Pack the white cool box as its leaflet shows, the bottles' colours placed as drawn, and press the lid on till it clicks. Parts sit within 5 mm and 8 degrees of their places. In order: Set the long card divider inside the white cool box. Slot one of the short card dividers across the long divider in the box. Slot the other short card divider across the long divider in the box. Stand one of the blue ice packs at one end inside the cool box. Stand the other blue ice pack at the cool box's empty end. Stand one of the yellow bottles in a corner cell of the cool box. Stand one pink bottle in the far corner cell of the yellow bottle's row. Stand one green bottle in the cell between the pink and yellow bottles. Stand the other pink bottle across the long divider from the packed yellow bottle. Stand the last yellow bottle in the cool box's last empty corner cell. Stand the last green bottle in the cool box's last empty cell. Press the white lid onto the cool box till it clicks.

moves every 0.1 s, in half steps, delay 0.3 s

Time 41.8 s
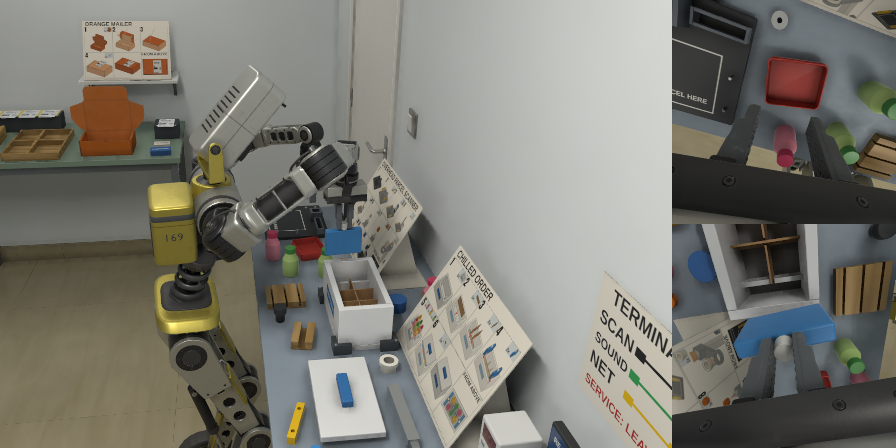C527 R514705648500600500403500475018e499635579 L489716722500600500526500403047e434681764

R499500501 L497500500 B503500488
R499500501500498500500 L499500501
hold
R499498501
hold
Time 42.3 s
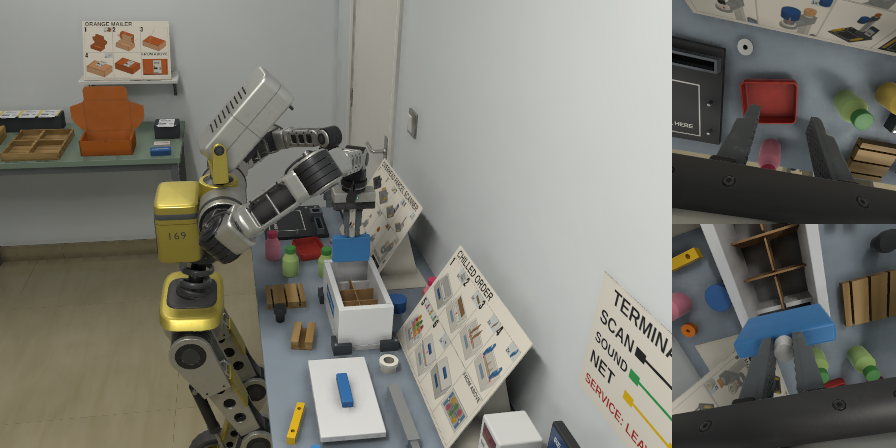C527 R518705638500600500401500486018e496635572 L501716715500600500515500401047e450681763

hold
hold
R499506516500498500500
R497514528500496500500
R499518521
R500520508
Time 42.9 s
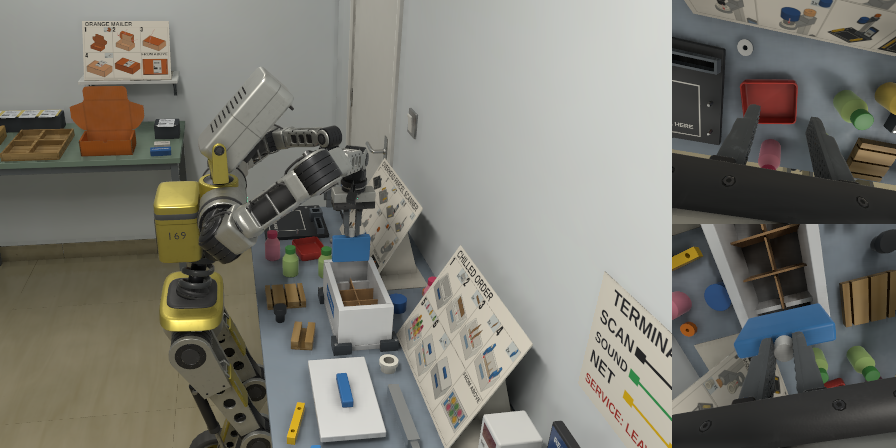C527 R518705639500600500401500485018e496635572 L501716715500600500515500401047e450681763

R500534500
R499548501
R499554504
R500552506
R500552503e511514514
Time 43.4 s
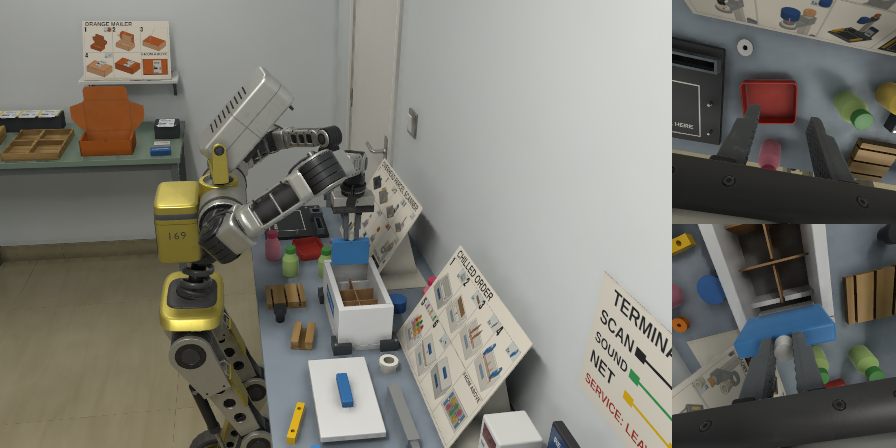C527 R518711643500600500401500483018e499637576 L501716715500600500515500401047e450681763

R500550500
R499552499
R499554499
R501550499
R500538500
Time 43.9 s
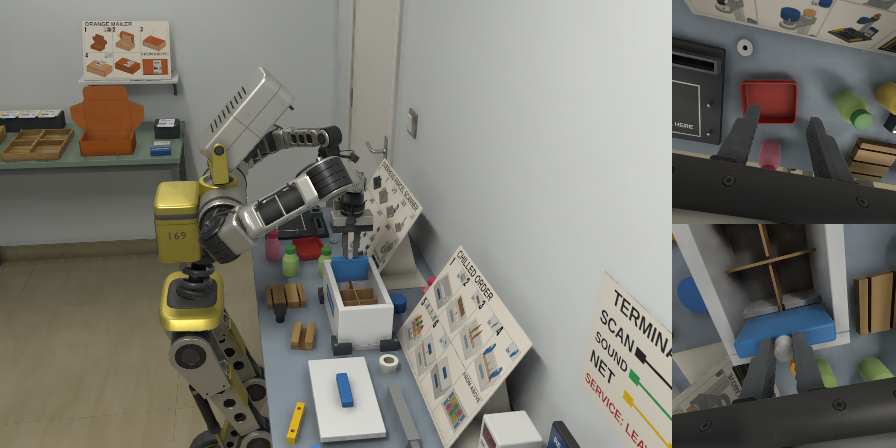C527 R517726644500600500401500483018e502642579 L501716715500600500515500401047e450681763

R500524500
R500514500
hold
R500502500
hold
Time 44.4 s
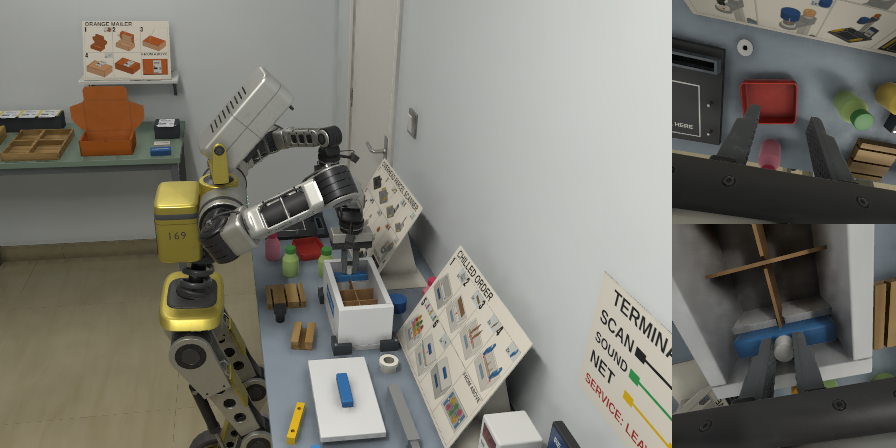C527 R517738643500600500401500483018e506647582 L501716715500600500515500401047e450681763

hold
R500502500500500500522
hold
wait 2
R500492500
R500478500
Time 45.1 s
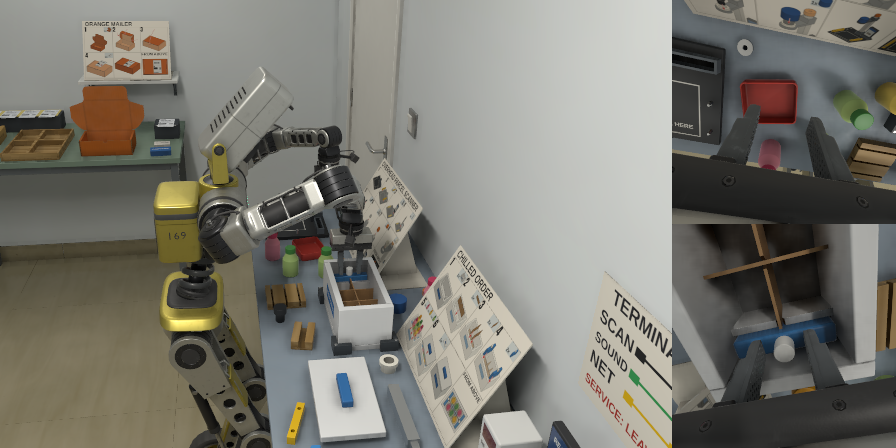C527 R517738643500600500401500483040e506647582 L501716715500600500515500401047e450681763

R500458500
R500442500
R499432484500508500500e476464473
R496430456500524500500e466458449
R491448421500534500500e462466422
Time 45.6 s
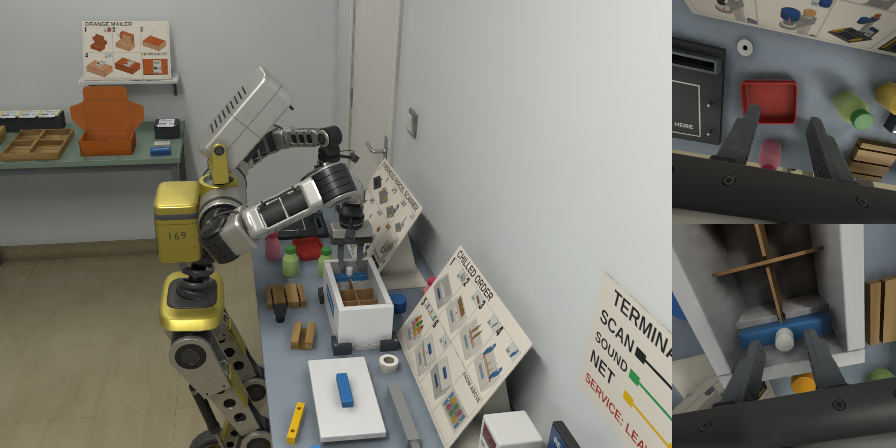C527 R517734643500600500401500483040e505645581 L501716715500600500515500401047e450681763

R490480388500536500500
R488502373500534500500e467520371
R488510367499534501500e467554357
R487510366499536501500e457578356
R487510366499536501500e443592362
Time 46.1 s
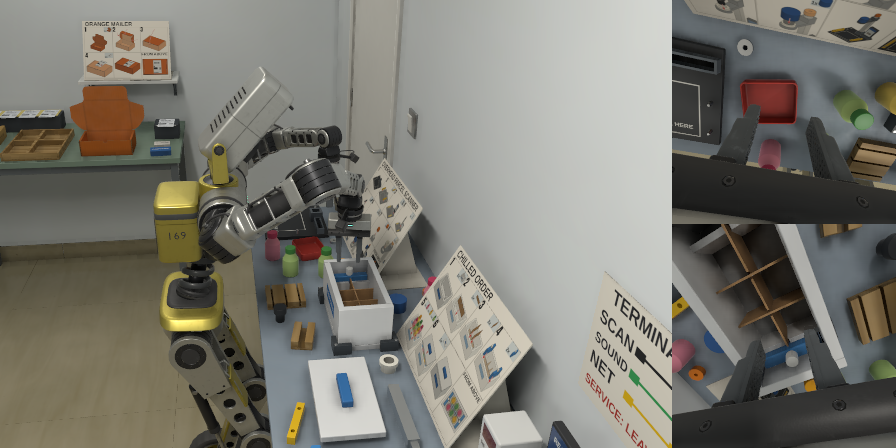C527 R515720624501600500400501508040e496637564 L501716715500600500515500401047e450681763

R488510364499534501500e426598376
R488510364497534500500e412604393
R488510364497536500500e402604414
R488510364497536500500
R488508364497536500500
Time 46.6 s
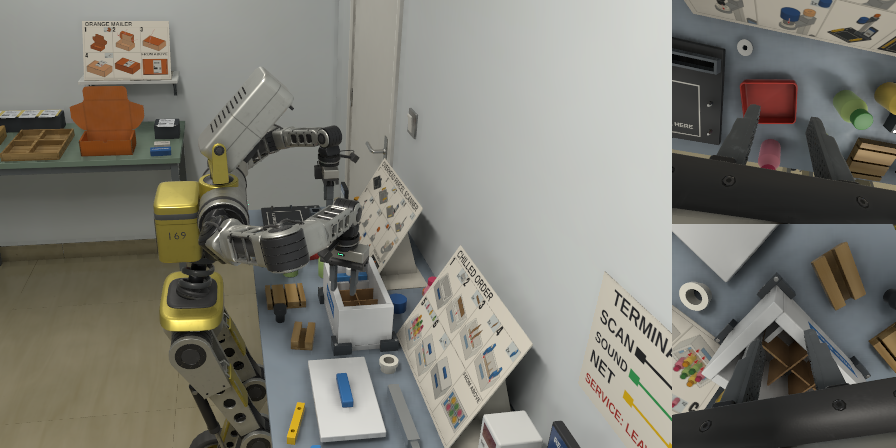C527 R512722588500600501408500539040e481658527 L501716715500600500515500401047e450681763

R488508364497536500500
R488510364499536501500
R488510361499536501500
R488510361497536500500e435534500
R487508363496534501500e439504499
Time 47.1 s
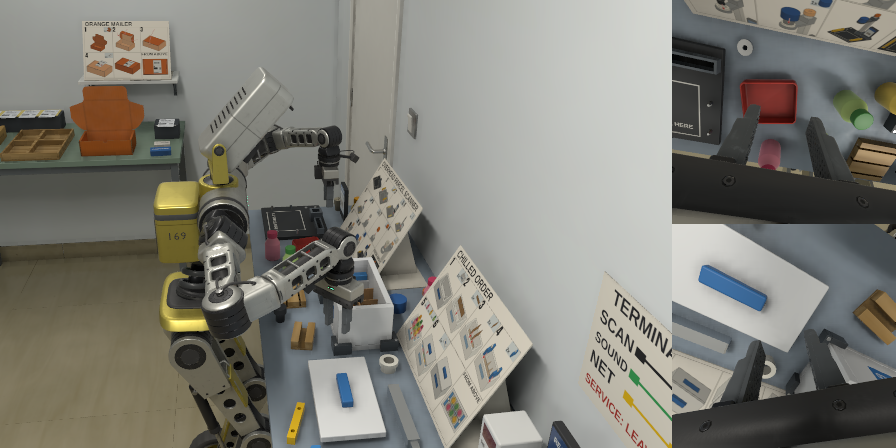C527 R508724552501600501426500567040e454685510 L501716715500600500515500401047e450681763

R486508361497534503500e451484499
R488508361497536500500e462476499
R488508361497536500500e479478499
R488508361497536500500e499488499
R490506363497536500500e510490499
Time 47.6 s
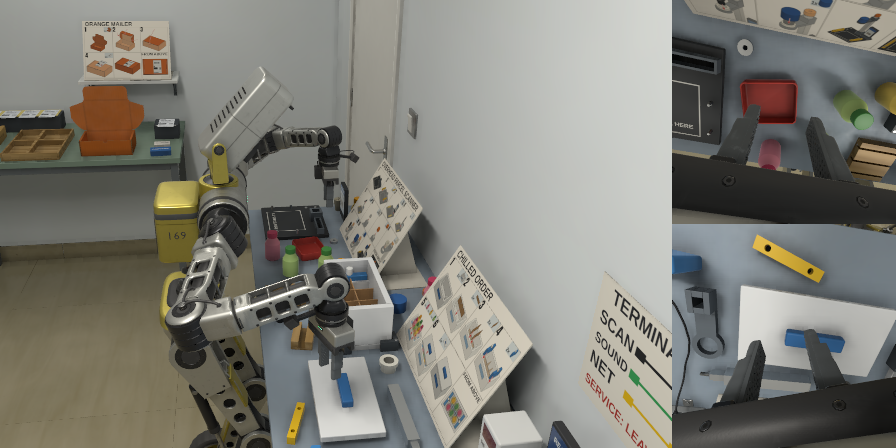C527 R505727516500600501452499588040e436692510 L501716715500600500515500401047e450681763

R488508367497534500500e523488497
R491508387497528500500e527490499
R494506415497520500500e527490499
R497502449497512500500e520496500
R499500476497506500500e508498500
